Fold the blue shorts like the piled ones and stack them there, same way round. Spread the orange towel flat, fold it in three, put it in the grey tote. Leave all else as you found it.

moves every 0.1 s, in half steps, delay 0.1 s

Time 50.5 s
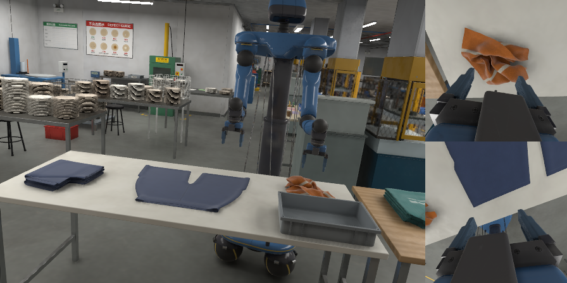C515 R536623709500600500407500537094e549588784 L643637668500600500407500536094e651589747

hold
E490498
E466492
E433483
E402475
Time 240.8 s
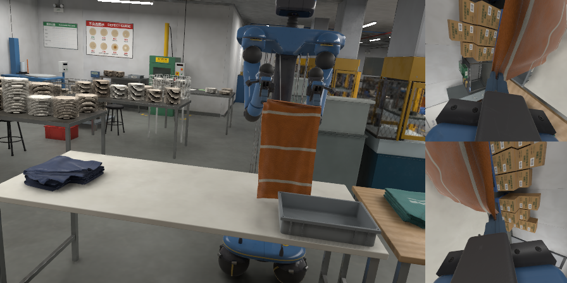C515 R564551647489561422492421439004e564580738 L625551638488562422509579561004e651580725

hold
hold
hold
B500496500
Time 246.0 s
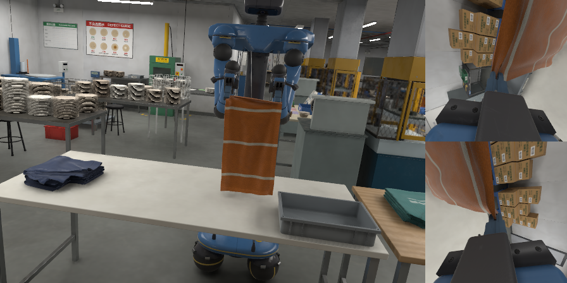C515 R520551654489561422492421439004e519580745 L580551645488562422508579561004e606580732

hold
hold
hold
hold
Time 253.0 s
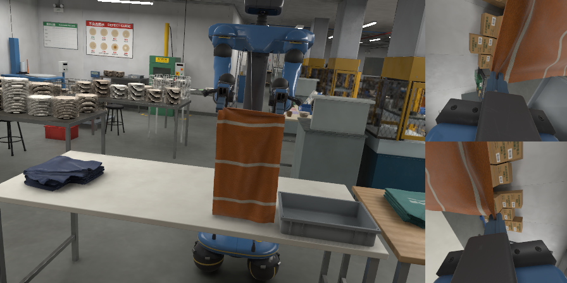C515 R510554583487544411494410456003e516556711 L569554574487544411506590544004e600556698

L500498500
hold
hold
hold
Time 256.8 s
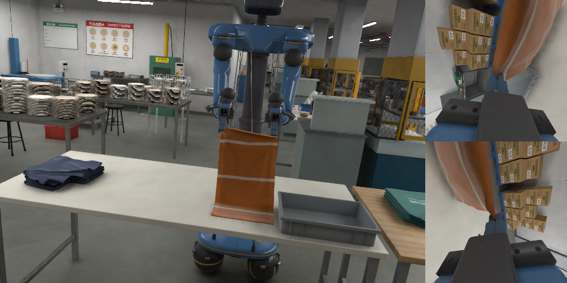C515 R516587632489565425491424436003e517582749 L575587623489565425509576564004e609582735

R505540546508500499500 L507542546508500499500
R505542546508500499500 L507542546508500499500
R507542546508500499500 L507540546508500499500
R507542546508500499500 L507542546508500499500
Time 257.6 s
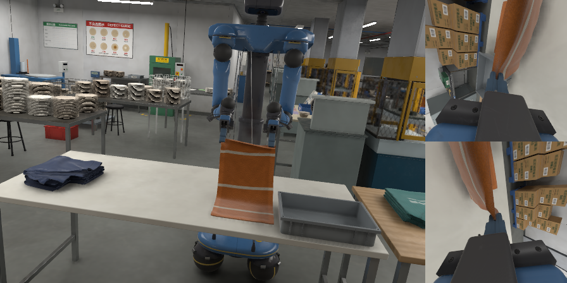C515 R519606652490573433490432427003e516587767 L579606643490573432511568572004e616587753

R506542544508500499500 L506542544508500499500
R507542546508500497500 L506544544508500499500
R507544546508500497500 L509544545508500499500
R506544544508500499500 L507544546508500499500
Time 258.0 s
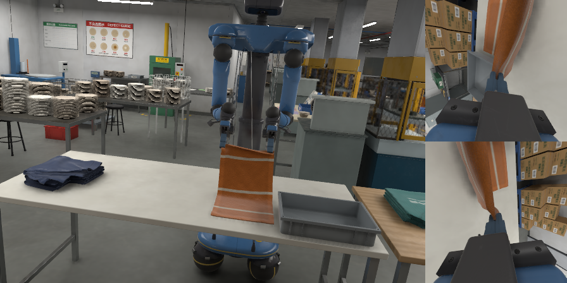C515 R520616662491577436489436424003e515588777 L580616653491577436511564576004e619588761

R506544544508500499500 L506542544508498499500
R507542546508500499500 L506542544508498499500
R507542546508500499500 L507544546508500499500
R505542546508500499500 L507544546508502499500
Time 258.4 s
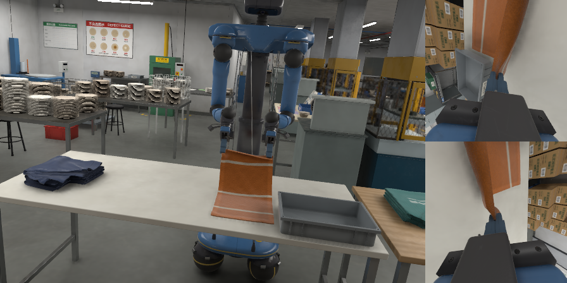C515 R522627673492581441488441420003e513587787 L582626664492580441511559580004e624587770

R505542546506500499500 L507542546508500499500
R507542546506500499500 L509542545508500499500
R507542546508500499500 L509542545508500499500
R507540546510500499500 L507540547510500499500
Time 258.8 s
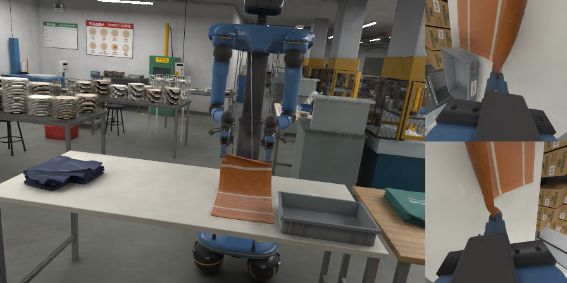C515 R523635682492583445488444418003e512587792 L583635673492583445512556582004e627587775

R507540547510500499500 L507540547510500499500
R507540547510500499500 L507540547510500499500
R505542548512500498500 L507542547512500498500
R505540548512500498500 L509540547512500498500
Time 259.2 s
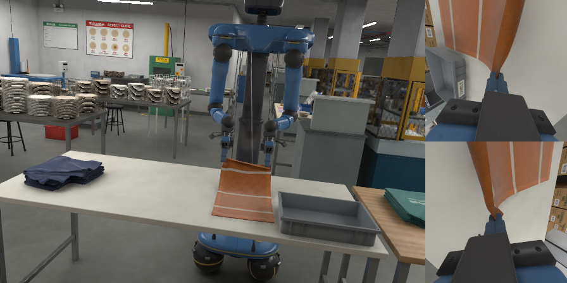C515 R525644692493587451487450414003e510586798 L585644683493587451513550586004e631586780

R507540549510500499500 L509540549512500498500
R507538549510500499500 L507540549512500498500
R507538549512500498500 L507540549510500499500
R507538549512500498500 L507536549510500499500
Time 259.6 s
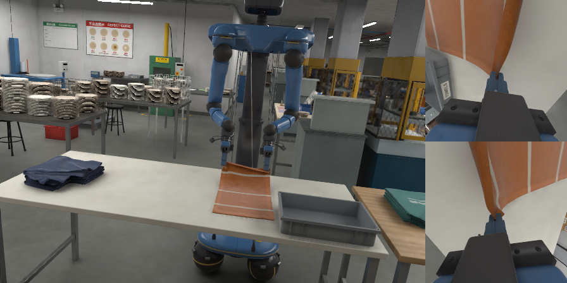C515 R526653703494590458487457411003e507584803 L586653694494591458513542590004e634585783

R507538549510500499500 L509536549512500498500
R507536549512500498500 L507536549512500498500
R507534547512500498500 L507534547512500498500
R507530546512500498500 L508530543514500498500
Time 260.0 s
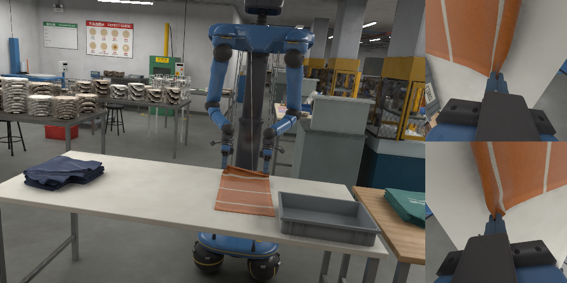C515 R528662714495594465486465407003e505583806 L588661705495594465514535593004e638583786

R506524540512500498500 L506526540512500498500
R504520530510500499500 L505520532510500499500
R503514524508500499500 L503514524508500499500
R502510516 L502510516
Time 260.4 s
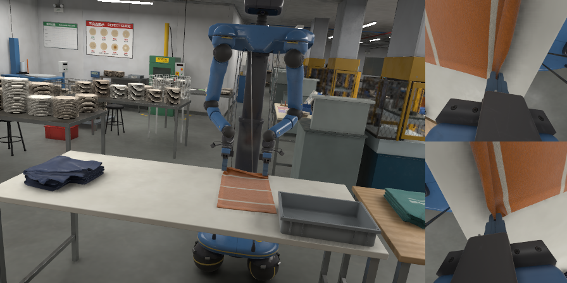C515 R529668723496596474486473405003e503583807 L589667714496596474514527595004e640583786

R501506510504500497500 L501506510504500499500
hold
R498500502
hold
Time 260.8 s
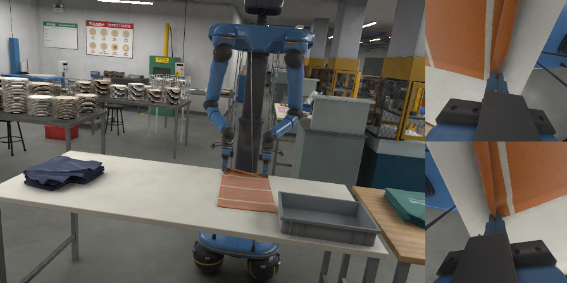C515 R530669725497597476486475404003e503583807 L589669716496597476514525596004e640583787

hold
R500498500508500501527 L502500502508498499526
R498498500514500500540 L502500502516498498540
R498496500516500498540 L500500500518500495540
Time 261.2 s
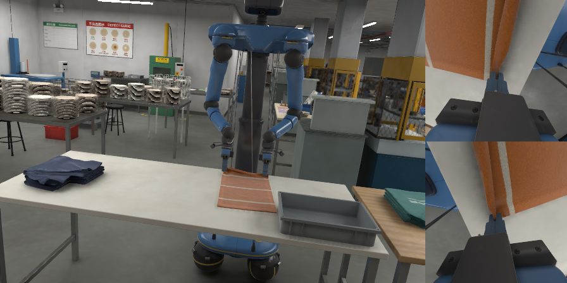C515 R530669725497598479486479403006e503583807 L590668716497598479514521597004e640583786

R500496498518500497540 L498498498518500495540
R500496498518500499540 L498498498518500497540
R500496500516500500528 L500498498516500498532
R500496502510500499500 L500498500510500499500
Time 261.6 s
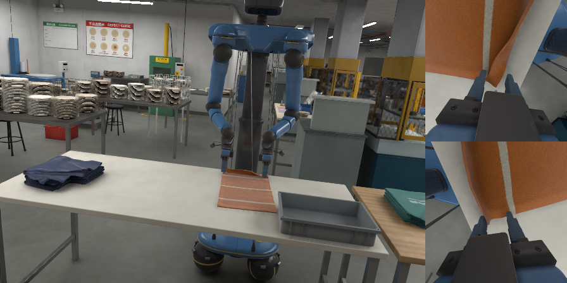C515 R529668725498600492485492401052e507584802 L589668716499600493514508599044e635585783

R500498500
hold
hold
hold
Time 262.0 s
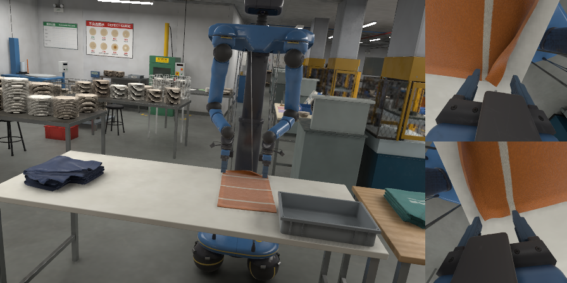C515 R529668725499600495485495401070e508585801 L589668716500600495514505599070e633585781

hold
hold
hold
R500500500
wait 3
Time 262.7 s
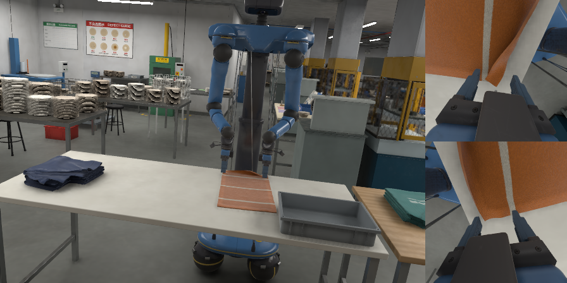C515 R529668725499600495485495401070e508585801 L589668716500600495514505599070e633585781

L500502500
L498504500502500500500
R500500500 L498504500504500499500
L498504502506502501500
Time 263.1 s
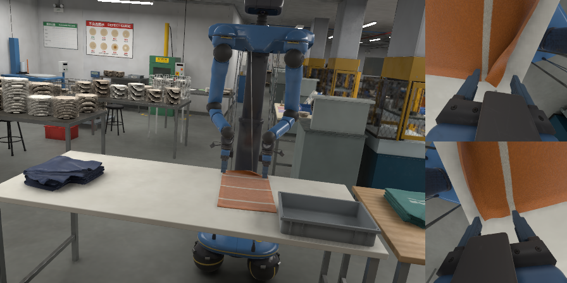C515 R529668725499600495485495401070e508585801 L589669716500600497514503599070e632585781

L498506502506502501500
L499504504504500499500
L499500506
R500500500 L502500512
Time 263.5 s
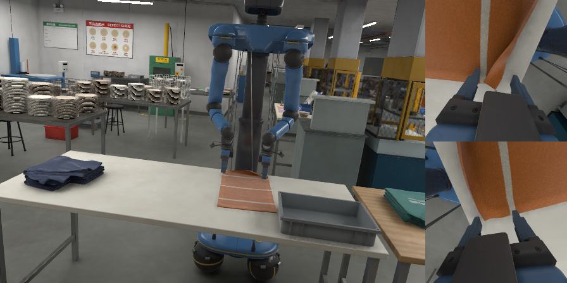C515 R529668725499600495485495401070e508585801 L589670717500600500515500599070e631586780

L503500520
L503498524
L503498524
L503500524
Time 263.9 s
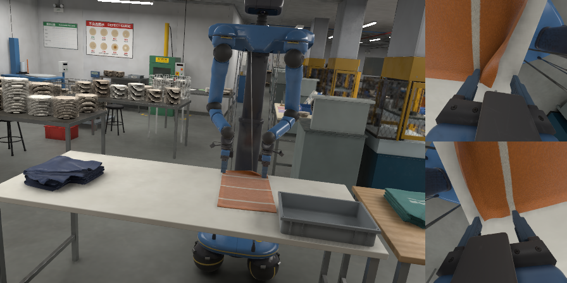C515 R529668725499600495485495401070e508585801 L590670721500600500515500599070e634585782

L501500522
L501500522
L503500522
L503500520
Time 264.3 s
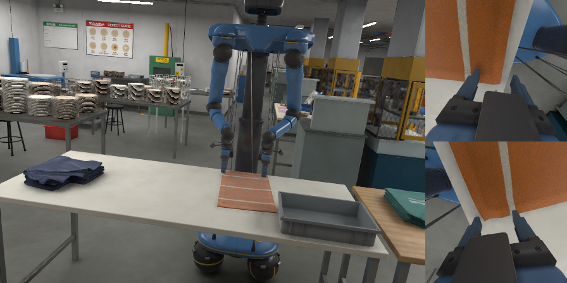C515 R529668725499600495485495401070e508585801 L590670726500600500515500599070e637584784

L503500520
L503502522
L501502520
L500500516
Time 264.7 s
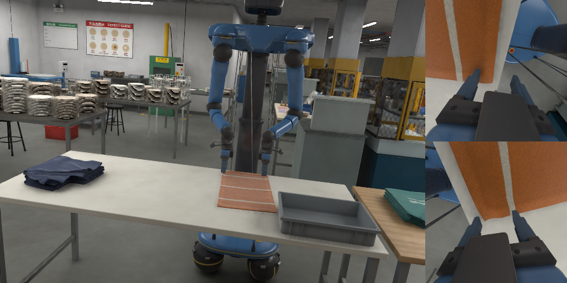C515 R529668725499600495485495401070e508585801 L591670731500600500515500599070e640583786

L502500514
L501496510
L501492508
L501484506
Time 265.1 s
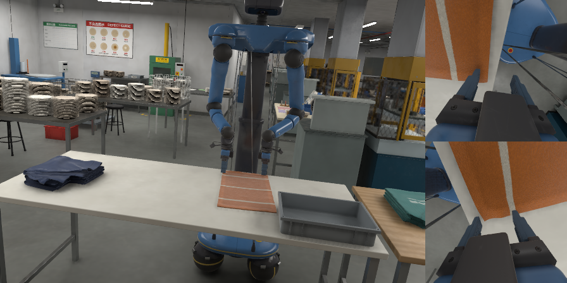C515 R529668725499600495485495401070e508585801 L591669733500600500515500599070e643582787

L501478506
L501476504
L501476504
L500478502
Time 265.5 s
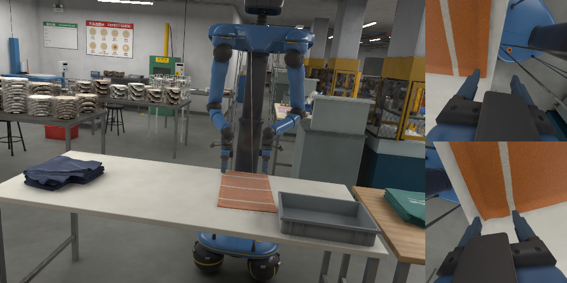C515 R529668725499600495485495401070e508585801 L591665734500600500515500599070e645581788

L500482500
L500488500
L500492500
L500496500
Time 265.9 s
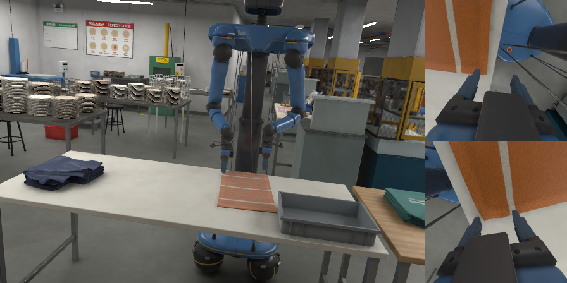C515 R529668725499600495485495401070e508585801 L591661735500600500515500599070e646581789

hold
hold
R502498502500498500466 L499502496500500500466
R502498502502498500500 L499502492500498500500
R505498505502498500500 L496504488
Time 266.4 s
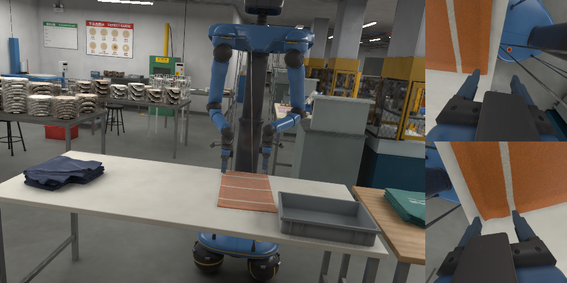C515 R530668725499600495486495401070e508585801 L591661734500600500514500599070e646581789

R507498507504496499500 L495508482500496500500
R507498507504494499500 L495510481500494500500
R507498507504494499500 L497510482500494500500
R507498509504496499500 L498510484500496500500
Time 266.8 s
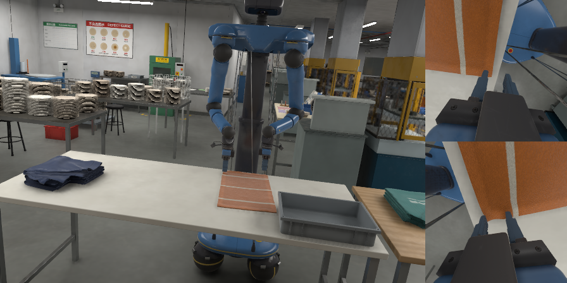C515 R531668726499600498489498401036e508585800 L590663731500600500511500599036e642582787

R509498509504496499500 L496512486500496500500
R509500509 L499514490500496500500
R507502507 L499514492
R507504505 L499512492
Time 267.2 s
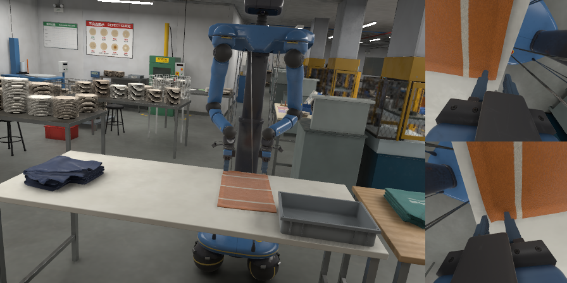C515 R533668728500600500492500400036e507585800 L590666728500600500508500600036e639583786

R507504505 L499512494
R505504503 L500510498
R503502504
L500502500
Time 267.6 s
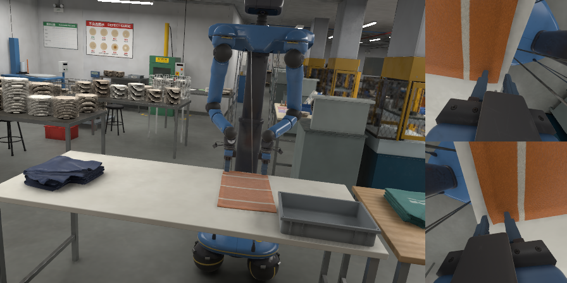C515 R534669729500600500492500400036e506585800 L590668727500600500508500600036e638584785

hold
hold
hold
R500502500
R500504500 L500502500
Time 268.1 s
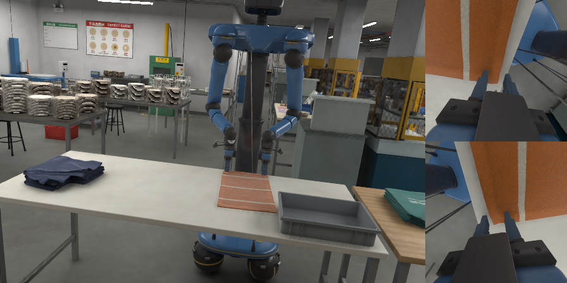C515 R534669729500600500492500400036e506585800 L590669727500600500508500600036e638584784

R500504500 L500504500
R500504500
R500504500 L500502500
R500504500 L500502500
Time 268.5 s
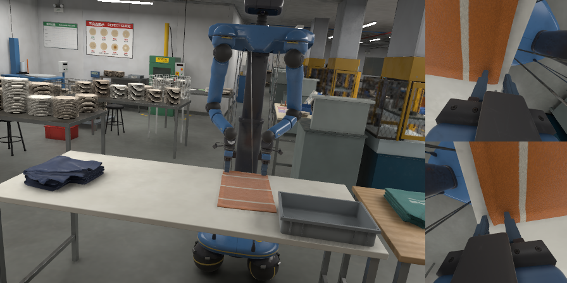C515 R534670729500600500492500400036e506585800 L590669727500600500508500600036e638584784

R500504500 L500502500
R500504500
R500504500500500500495 L500502500500500500495
R500506500
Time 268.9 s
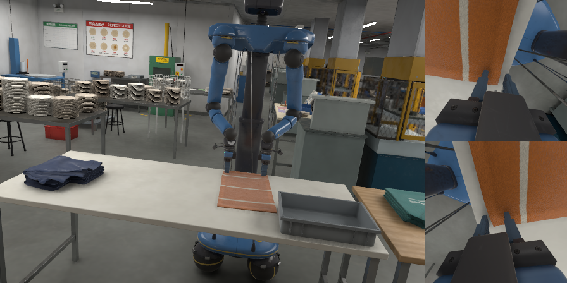C515 R534671729500600500492500400036e506585800 L590670727500600500508500600036e638584784

R500506500500500500494 L500502500
R500504500
R500504500 L500502500
hold
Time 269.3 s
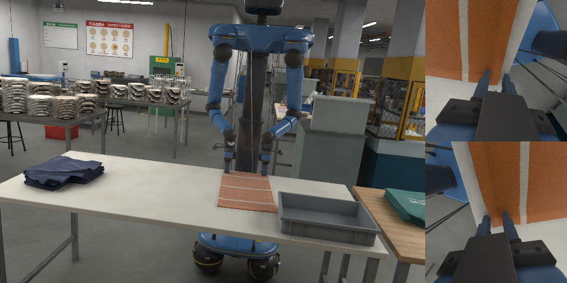C515 R534671729500600500492500400030e507585799 L590670727500600500508500600031e638584784

R500504500502500500496 L500502500500500500495
hold
L500502500
hold
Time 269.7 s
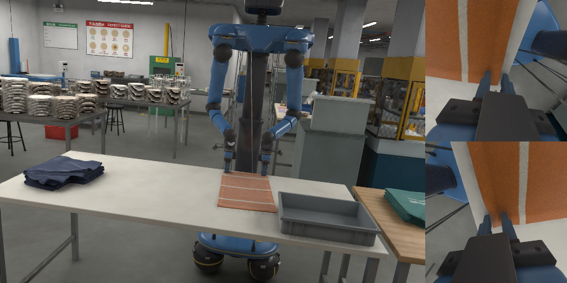C515 R534671729500600500492500400026e507585799 L590671727500600500508500600026e638584784

R500504502500498500494 L500502500500500500495
hold
R498504502502500500500
L500502500
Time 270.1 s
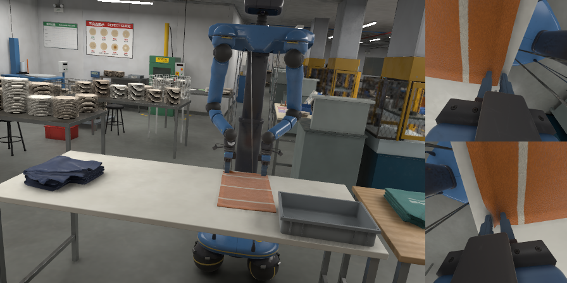C515 R534671729500600499492499400020e507585799 L590671727500600500508500600021e638584784

R499504504502500500495 L500502500500500500495
hold
L500502500
hold
R500504502502500500492 L500504500500500500492
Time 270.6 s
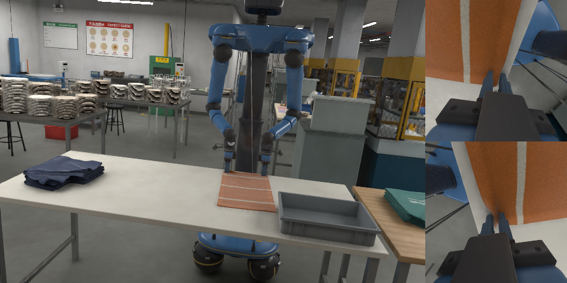C515 R534671729500600500492500400015e507585799 L590671727500600500508500600016e638584784

R500506502502500500492 L500502500500500500492
L500502502502500500495
R498504502
hold
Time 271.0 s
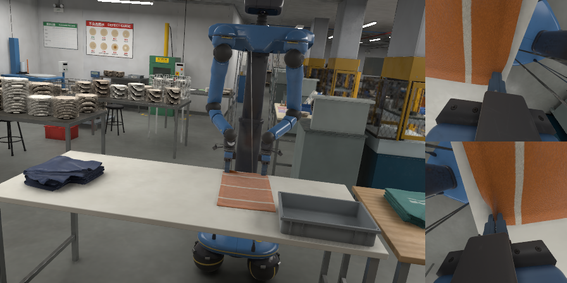C515 R534671729500600500492500400006e507585799 L590671727500600500508500600000e637584784

hold
hold
R498504502500500500500
hold
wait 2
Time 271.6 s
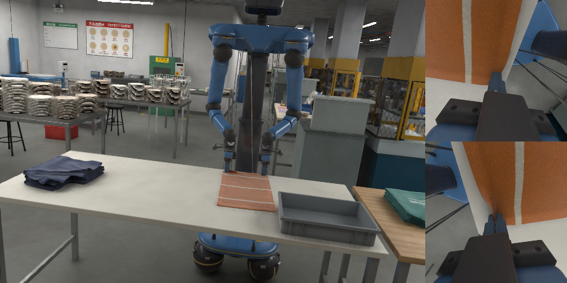C515 R534671729500600500492500400006e507585799 L590671727500600500508500600000e637584784

L500502500
hold
hold
hold
hold
hold
L500504500
hold
L500502500
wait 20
R498506502
hold
R498504502
hold
hold
hold
hold
hold
hold
hold
hold
hold
hold
hold
L500498498
L499492496498500498540
L499490494498500498540
L499492490500500500540
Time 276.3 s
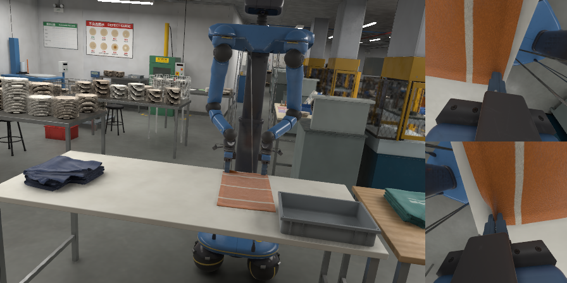C515 R534671729500600500492500400006e507585799 L589670726500600499508501600000e638584784

L498494486500500500537
L498498486
L499502490
L499504494
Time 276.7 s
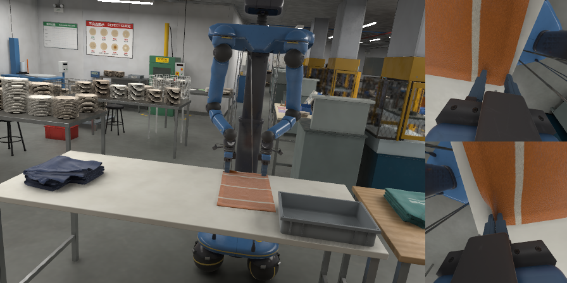C515 R534671729500600500492500400006e507585799 L589669723500600500508500600042e636584783

hold
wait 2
L498500502
L499502506
L501504506
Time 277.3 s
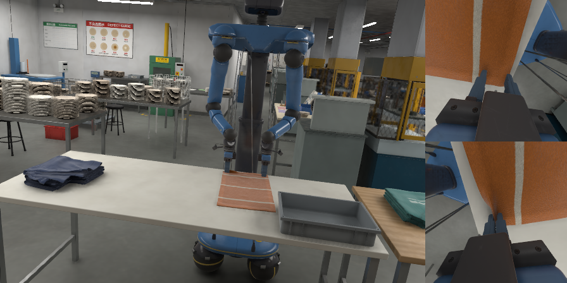C515 R534671729500600500492500400006e507585799 L589670723500600499508501600042e636584783

hold
hold
L500502500
L500504500
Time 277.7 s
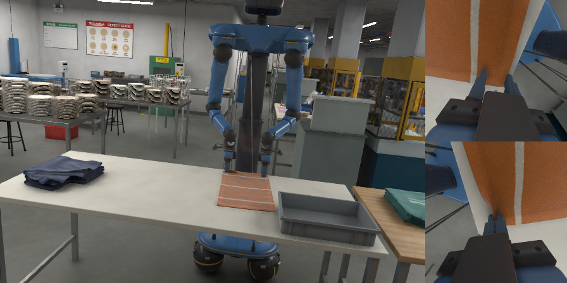C515 R534671729500600500492500400006e507585799 L589670724500600499508501600042e636584783

hold
L500502500500500500495
hold
L500502500
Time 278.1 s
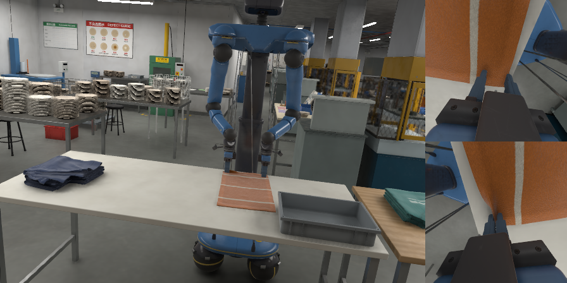C515 R534671729500600500492500400006e507585799 L589671724500600499508501600041e636584783

hold
L498502500
L498504500
L500504500500500500495
hold
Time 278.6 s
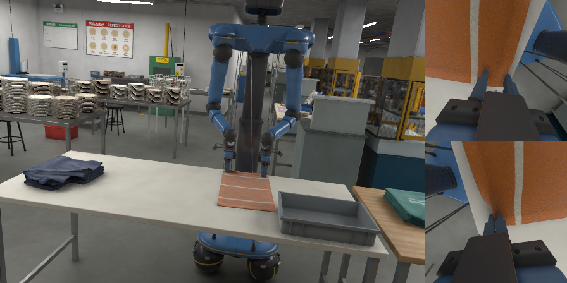C515 R534671729500600500492500400006e507585799 L589671724500600499508501600037e636584783

hold
hold
L500504500502500500494
hold
hold
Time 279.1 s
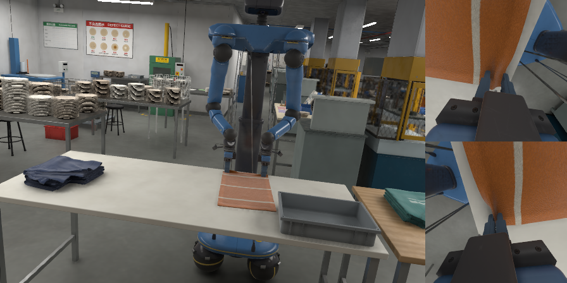C515 R534671729500600500492500400006e507585799 L589671724500600500508500600026e636585782

hold
L500504502500500500495
hold
hold
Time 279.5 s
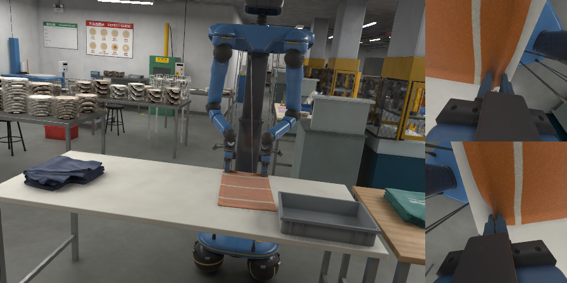C515 R534671729500600500492500400006e507585799 L589671724500600499508501600021e636585782

hold
L500504502500500500495
hold
hold
L502504500502500500500
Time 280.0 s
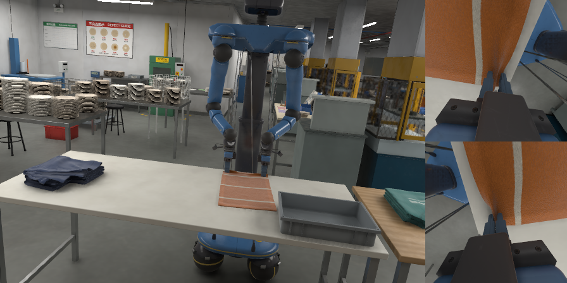C515 R534671729500600500492500400006e507585799 L589671724500600499508501600017e636584783

L502504500502500500492
L500504502500500500492
hold
L500506502
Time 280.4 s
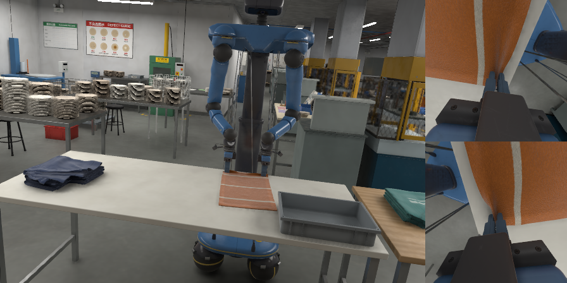C515 R534671729500600500492500400006e507585799 L589671724500600499508501600008e636584783

L500504502502500500500
hold
hold
hold
hold
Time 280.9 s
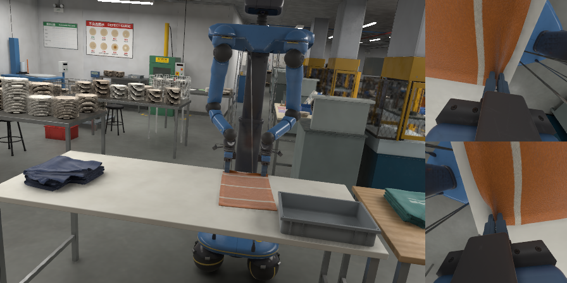C515 R534671729500600500492500400006e507585799 L589671724500600500508500600008e636584783

hold
L500506502
hold
L500504502
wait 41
R498502502
R498498502 L500500500500500500500
R498492502500500500500 L502494500
R500484502498500500500 L502488502498500500495
R500476502496500501500 L500480502496500501500
